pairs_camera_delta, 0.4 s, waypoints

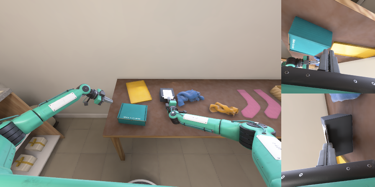R 236 44 896, 1 -56 83, -1 83 56, 0. L -226 61 817, 67 39 63, -24 -68 69, 3. Base. Head 3 44. Camera 743, 0 -71 -70

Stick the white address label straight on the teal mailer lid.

R: position x=-4 y=-28 z=-36 rotation rx=-0.7 ry=-0.1 rz=+0.1 grip=-1 | L: position x=+0 y=+0 z=+1 grip=+4 | base forward=+0 left=+0 turn_left=+0.0
